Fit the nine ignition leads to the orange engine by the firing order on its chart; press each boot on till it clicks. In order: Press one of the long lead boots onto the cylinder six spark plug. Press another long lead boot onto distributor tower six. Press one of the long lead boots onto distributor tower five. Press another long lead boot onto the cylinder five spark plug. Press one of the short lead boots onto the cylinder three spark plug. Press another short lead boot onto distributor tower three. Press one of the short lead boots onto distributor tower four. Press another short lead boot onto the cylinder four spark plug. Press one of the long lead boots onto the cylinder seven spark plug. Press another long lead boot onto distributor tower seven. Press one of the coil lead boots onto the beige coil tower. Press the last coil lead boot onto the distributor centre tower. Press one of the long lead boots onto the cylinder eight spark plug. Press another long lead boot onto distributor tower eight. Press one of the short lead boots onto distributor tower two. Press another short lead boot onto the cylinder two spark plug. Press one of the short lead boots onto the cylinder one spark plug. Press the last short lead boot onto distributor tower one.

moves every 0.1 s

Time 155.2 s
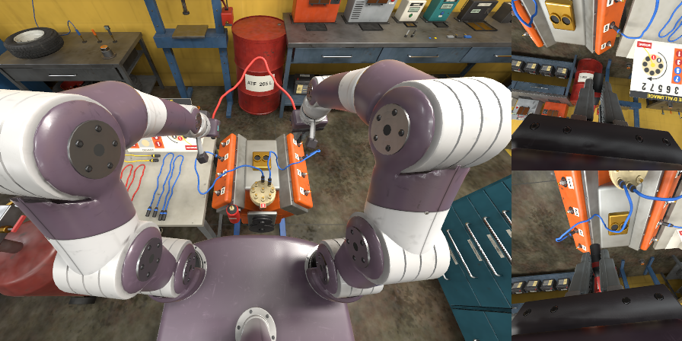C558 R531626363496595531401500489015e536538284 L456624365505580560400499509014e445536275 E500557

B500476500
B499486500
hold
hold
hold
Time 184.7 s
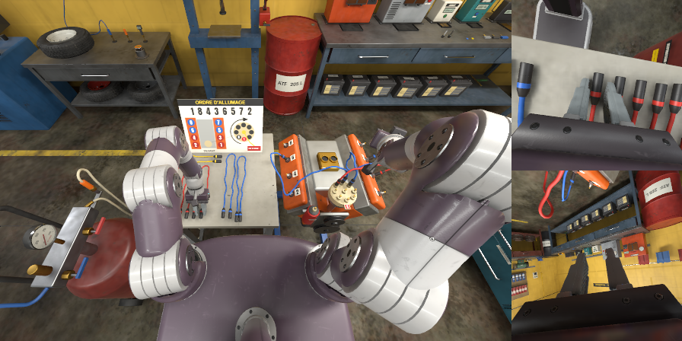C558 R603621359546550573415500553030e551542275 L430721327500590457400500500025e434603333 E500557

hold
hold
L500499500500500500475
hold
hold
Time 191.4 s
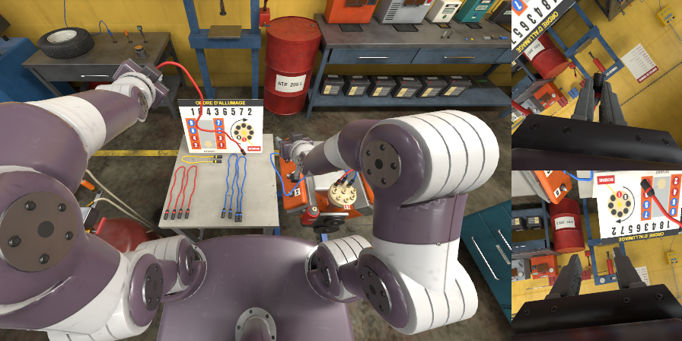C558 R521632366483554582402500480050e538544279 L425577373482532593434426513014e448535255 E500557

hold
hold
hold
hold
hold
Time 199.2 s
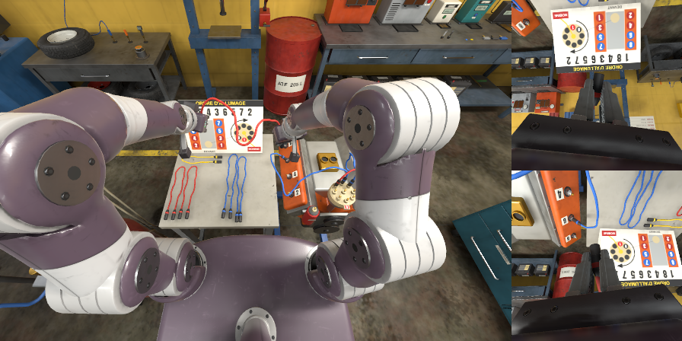C558 R520637367491591541403502476015e536542290 L450615367502571570402486517014e448535269 E500557

R534471487490512499500 L522528493489493490500
R526476490492510499500e507488494 L518523494491494492500e502503510
R517483493494507499500e502493499 L512516495493496495500e503505511
R508492496 L506507497497498497500
hold
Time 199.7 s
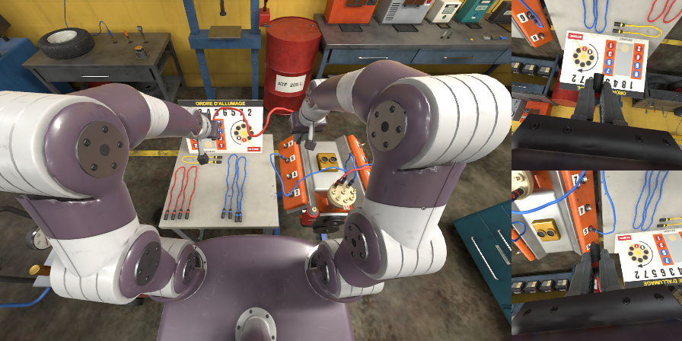C558 R531628363497595531400500490015e539538286 L457627365505580559400500509014e449537276 E500557

hold
hold
hold
hold
L500498499
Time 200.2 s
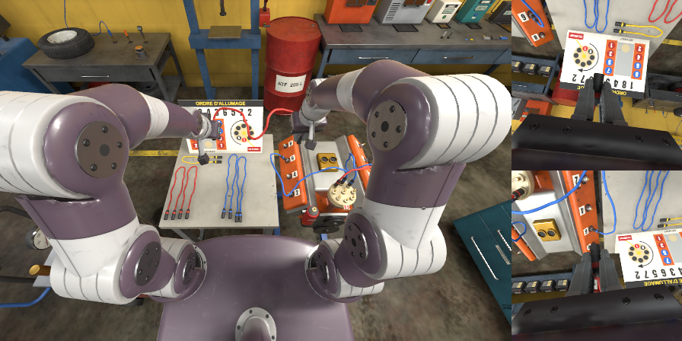C558 R532627363497595530400500490015e539538286 L457627365506580560400500509014e449537276 E500557

hold
hold
hold
B498498500
B490492501
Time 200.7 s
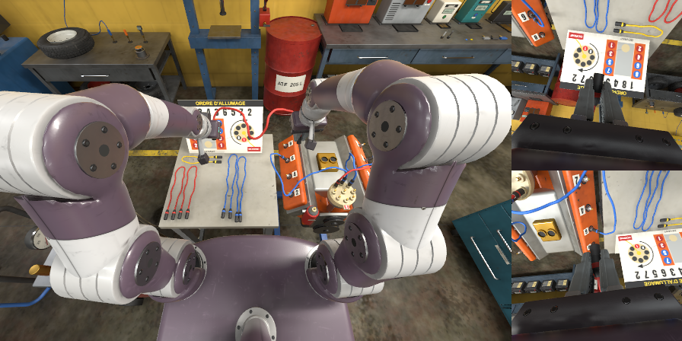C558 R532628363498595530400501490015e539538285 L458627365506580559400500509014e449537276 E500557

B478482501
B468472501
B462467502
B462468502
B469474501
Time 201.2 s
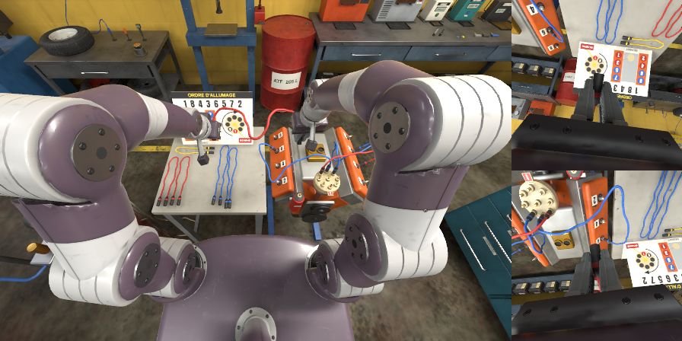C557 R531627363497595531400500490015e536538289 L457625365505580560400500509014e446537279 E500557

B480483501
hold
hold
hold
hold
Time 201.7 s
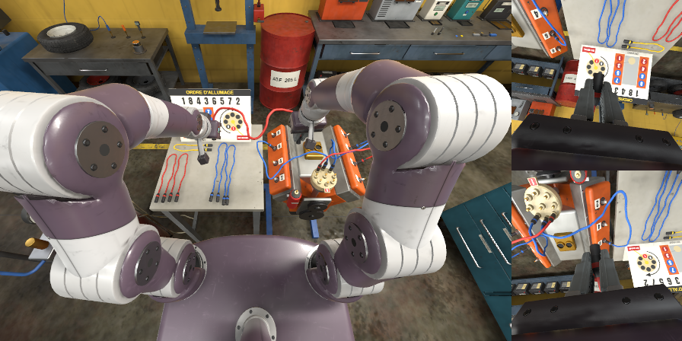C558 R532628363498595530400501490015e540538284 L458627365506580559400501509014e450537275 E500557

R504498495
hold
hold
hold
hold
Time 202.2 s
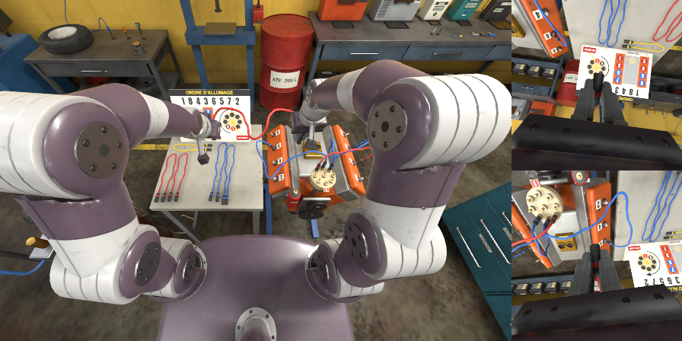C558 R532627363497595530400500490015e539538286 L457626365506580560400500509014e449537276 E500557

hold
hold
R496505502500495499500e498508504 L500501500501501501500e500506499
R490512507500490497500 L499504502501503502500
R484518513500486496500 L498508505501504504500
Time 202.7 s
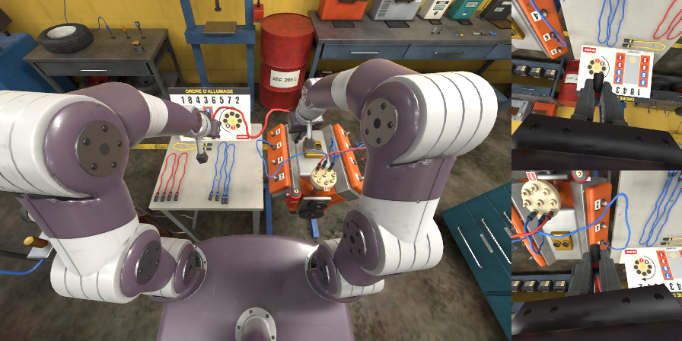C558 R529629366497595530402503481015e538539289 L457626366506580560401498512014e449537277 E500557

R481520516500483496500 L498509508502505504500
R480523517500481495500 L498512509502505505500
R480523516501481495500 L497512508502506505500
R480524516501481495500 L498512508502506505500
R481524515500481495500 L498512508503507506500
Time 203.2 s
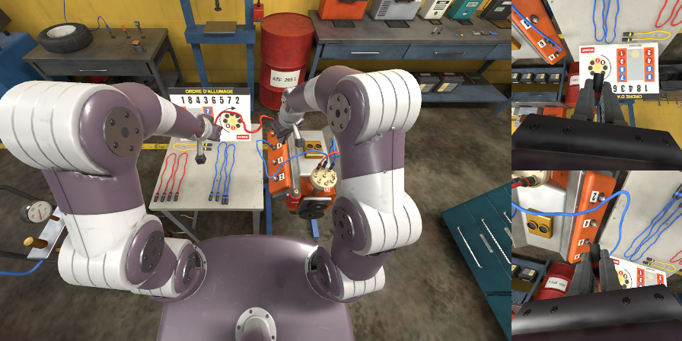C558 R518642375497596528415512449015e533547301 L456633371505578562403488522014e449539284 E500557

R482525516500481495500 L497513509503507506500e501506518
R482528516500482495500 L497513509502506506500e501506518
R485531516501482495500 L497513509502506506500e501507518
R488534516501481495500 L497513508502506506500e500508516
R491537515500481495500 L497512508503506506500e500508515
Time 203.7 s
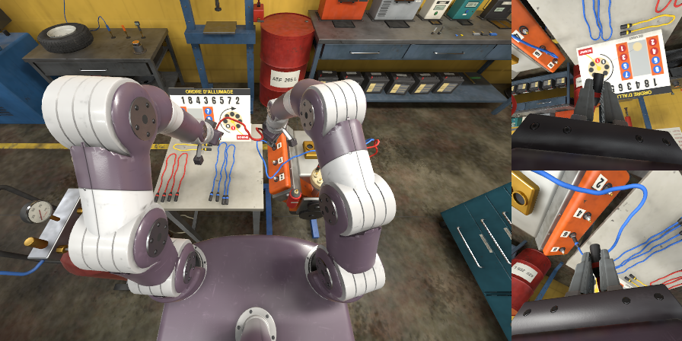C558 R510659384497596526439519423015e527559315 L455641376504577564409477533014e450543293 E500557

R494539514500482494500 L498511507503505506500e500509515
R496540514501482494500 L499509506502505505500e500508513
R497541514501482495500 L499508505501504504500e500507511
R497543514500482495500 L499506504501503503500e500506509
R497545515500484495500 L499504503501502502500e500504508
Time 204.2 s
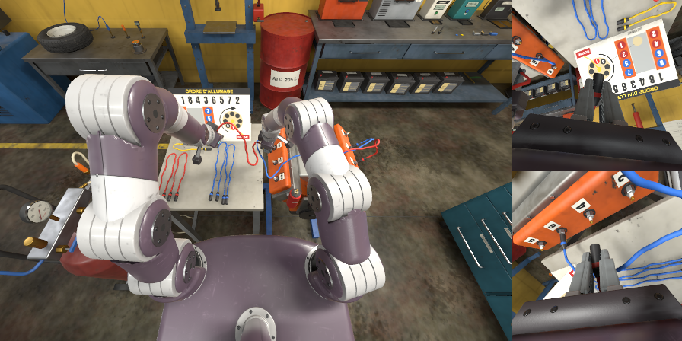C558 R508681392499597524469523408015e523577327 L454645380503575566414469540014e450546299 E500557

R499548514501489496500 L500501501
R501549513
R503541510
R504530506
R503516502
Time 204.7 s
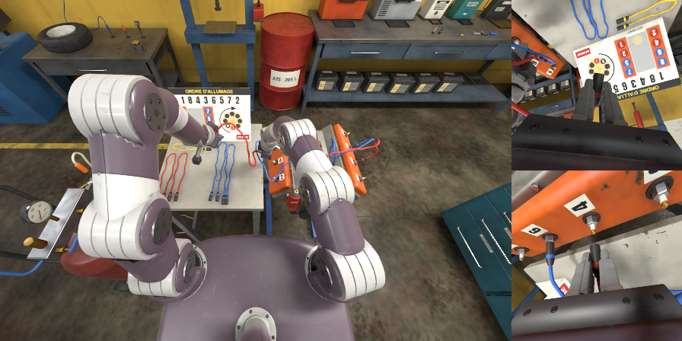C558 R509703397500597525476524406015e522598334 L454646380503575566414469540014e450547299 E500557

hold
R501500499500501500500
hold
R500499499
hold
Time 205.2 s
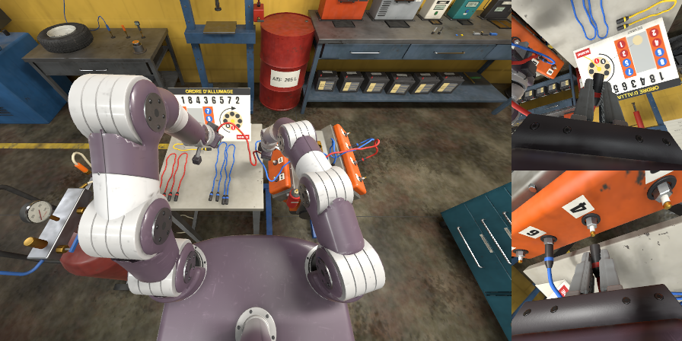C558 R509703398500597525475524406015e522600335 L454646380503575566414469540014e450547300 E500557

hold
L501499499
hold
hold
L501499498
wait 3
R504503499
R507506499499500499500
R508507499
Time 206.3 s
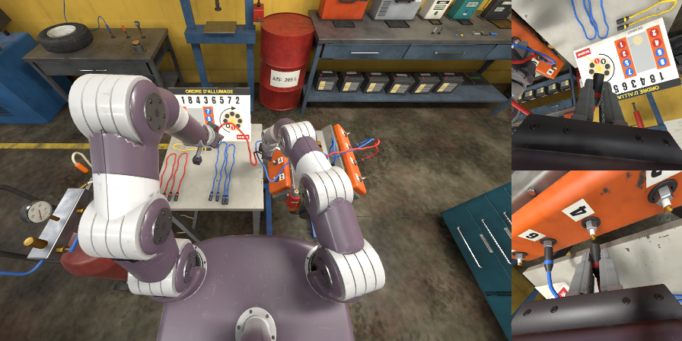C558 R510705398501597524475524406015e522601335 L454646380503575566414469540014e450547300 E500557

R507505500500500499500
R506505499 L501499499
R505504499
hold
hold
